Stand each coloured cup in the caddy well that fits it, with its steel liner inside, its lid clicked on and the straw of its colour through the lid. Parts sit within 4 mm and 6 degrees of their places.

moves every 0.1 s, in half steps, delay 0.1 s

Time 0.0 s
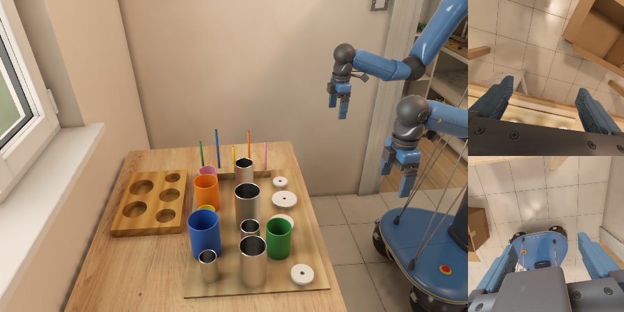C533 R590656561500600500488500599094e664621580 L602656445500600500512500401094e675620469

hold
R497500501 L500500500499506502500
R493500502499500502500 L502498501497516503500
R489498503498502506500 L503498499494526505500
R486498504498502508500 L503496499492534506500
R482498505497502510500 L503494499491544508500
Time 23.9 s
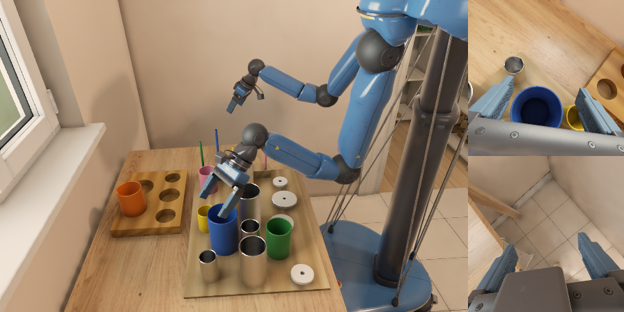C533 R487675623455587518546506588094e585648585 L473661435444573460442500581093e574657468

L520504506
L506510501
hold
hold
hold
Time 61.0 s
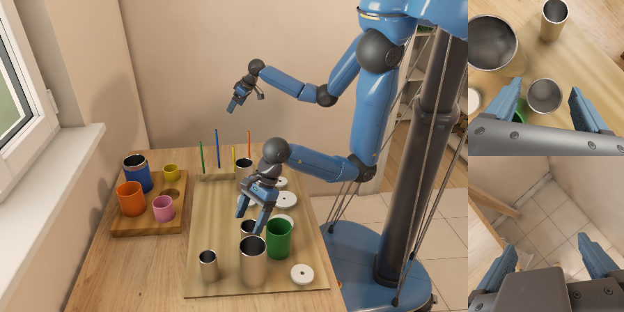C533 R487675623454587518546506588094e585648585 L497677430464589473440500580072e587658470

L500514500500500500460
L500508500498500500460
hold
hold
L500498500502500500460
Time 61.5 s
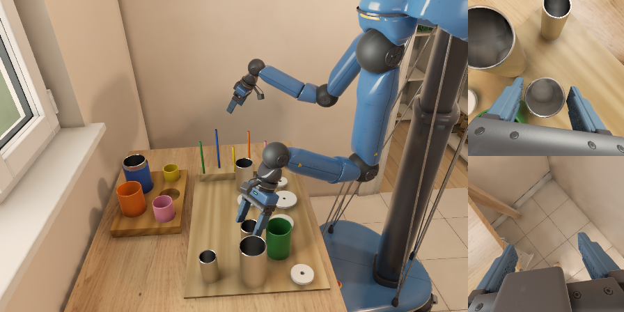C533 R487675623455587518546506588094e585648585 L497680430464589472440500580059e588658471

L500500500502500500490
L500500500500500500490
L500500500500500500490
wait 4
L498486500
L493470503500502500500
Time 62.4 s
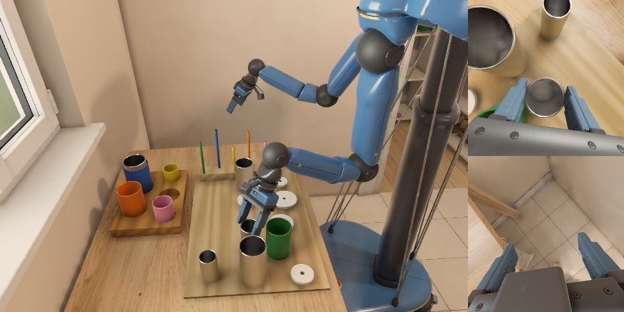C533 R487675623454587518546506588094e585648585 L497680430464589473440500580056e588658471

L476462513500506500500
L455462523500510500500
L429464534500514500500
L410466543500516500500
L407462546500516500500
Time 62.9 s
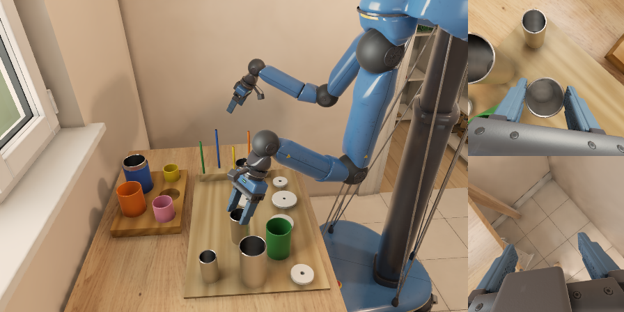C533 R487675623454587518546506588094e585648585 L487671435462589475446500584056e577657467

L407458546500514502500
L409456546500512502500
L411454545500512500500
L410456543500510500500
L409460544500508502500
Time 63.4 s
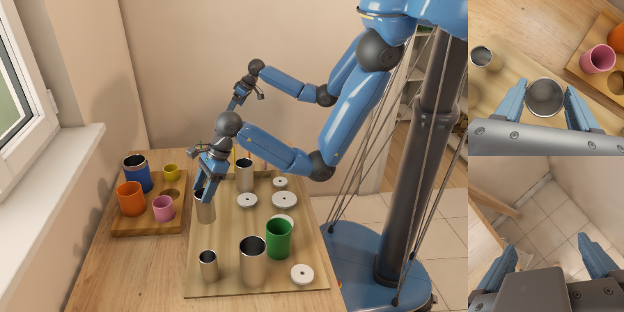C533 R487675623455587518546506588094e585648585 L461660448460589480457501590056e551651466

L405466546500508502500
L407472544500508502500
L418480540500508502500
L429490534500506502500
L446500525500504500500
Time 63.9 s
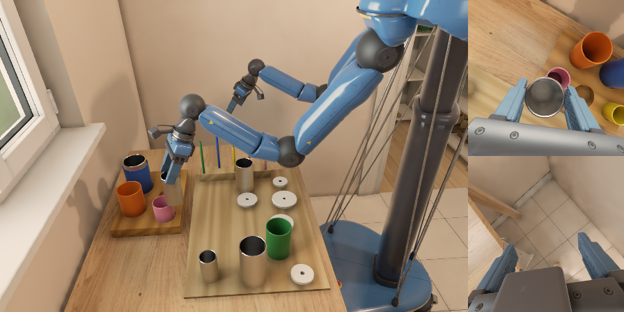C533 R487675623455587518546506588094e585648585 L435652460458589483464501593056e530639470

L463508517
L478512510
L491512504
L498506500
hold
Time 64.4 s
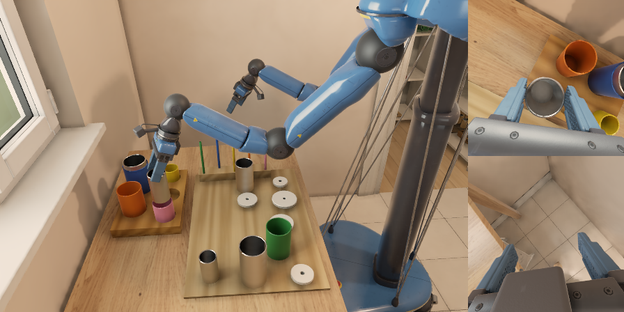C533 R487675623455587518546506588094e585648585 L426654465458589484466501594056e524634472

hold
L502506500502502502500
L502514500
L502518500
L502518500
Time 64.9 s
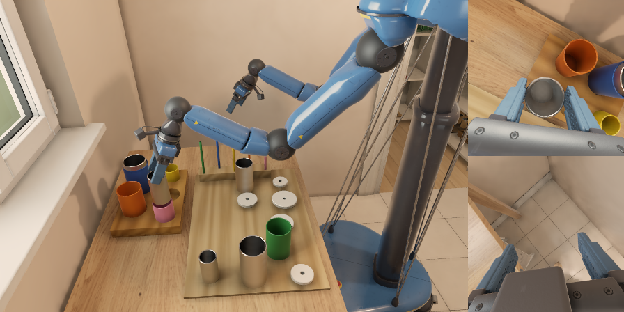C533 R487675623455587518546506588094e585648585 L426656465457589485467499594056e525635471

L502514500
L500508500
L500504500
hold
hold
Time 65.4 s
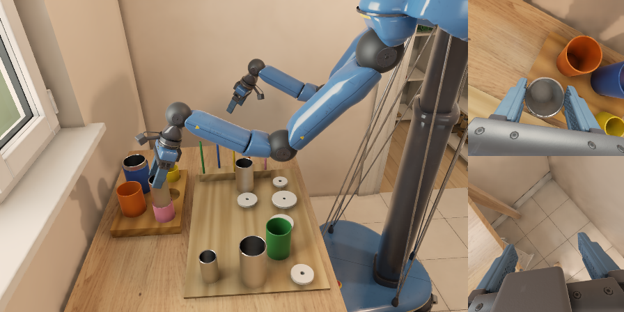C533 R487675623455587518546506588094e585648585 L426660465457589485467499594056e526636471

hold
L502512502
L500530502
L500546500
L500554500
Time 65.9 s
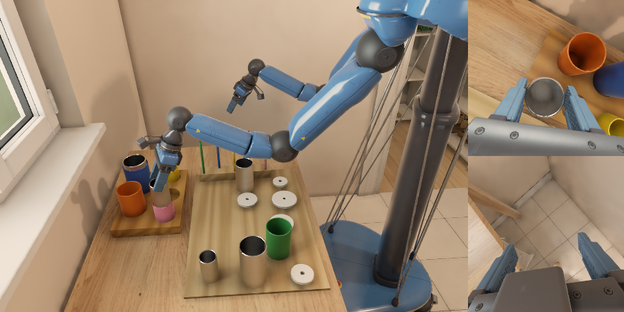C533 R487675623455587518546506588094e585648585 L426664465457589485467500594056e527636471

L502554500
L502546500
L502534500498500500500
L500522500498500500516
L500512502
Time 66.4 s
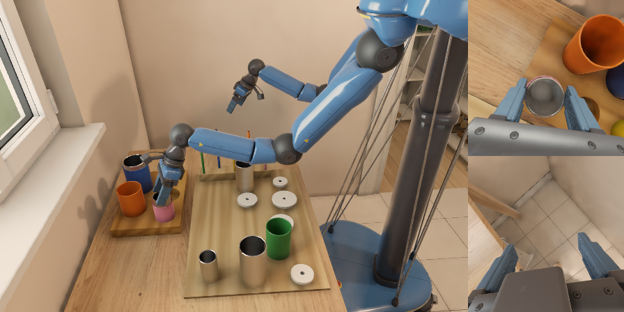C533 R487675623455587518546506588094e585648585 L426677465457589485467500594056e530639471

L500508500
hold
hold
hold
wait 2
L502480500
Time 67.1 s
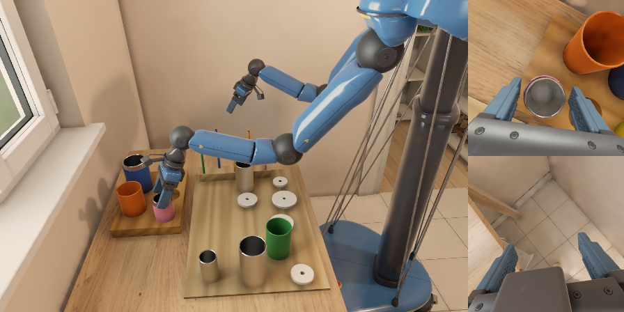C533 R487675623455587518546506588094e585648585 L426679465457589485467500594072e530639471

L504464499500498500500
L521460492500494502500
L546464483499492504500
L572484472497486507500
L589502463496480509516
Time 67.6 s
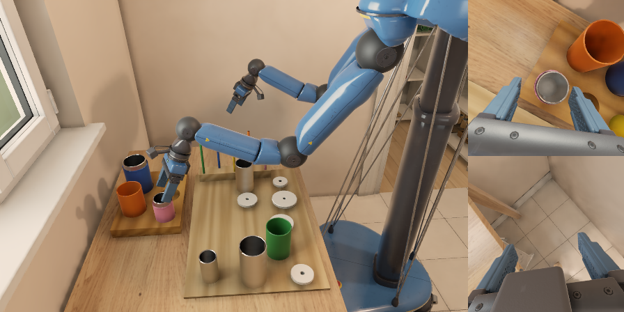C533 R487675623455587518546506588094e585648585 L433670462455588482462500593072e533642471

L596508459494478509500
L600506461494476509500
L600502461494472511500
L600498461492470512500
L600496461490470510500
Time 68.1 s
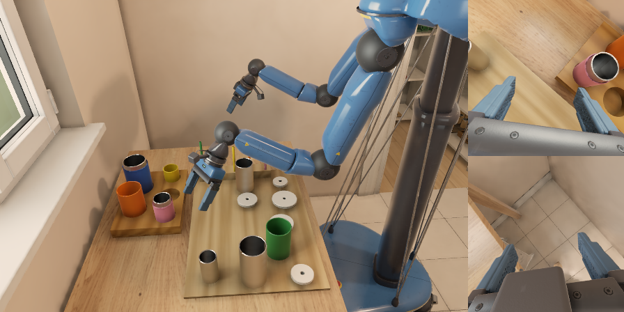C533 R487675623455587518546506588094e585648585 L460671451453582467442499581088e558654470

L600494461488468510500
L600496461488466510500
L598500461488466510500
L597500461489466508500
L595498462489466506500
